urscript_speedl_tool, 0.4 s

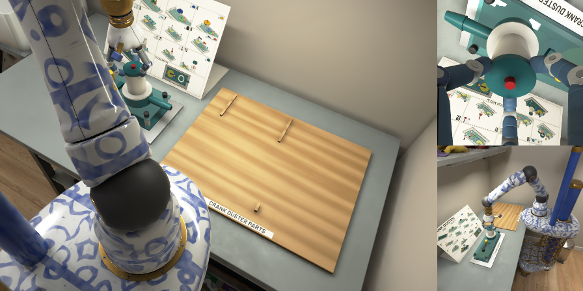R -193 614 730, 5 100 4, -84 2 54, 48, tips 0 -30 145, 27 16 144, -30 17 146. Base. Camera 785, 6 79 61, 100 -7 0

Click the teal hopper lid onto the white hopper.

speedl(in_tool([-0.003, 0.001, -0.013, 0.00, 0.00, 0.00]), a=5)
rq_move(162)
set_thumb([0.000, -0.101, 0.054])
set_index([0.111, 0.065, 0.086])
set_middle([-0.121, 0.068, 0.090])
set_base([0.000, 0.000, 0.000])
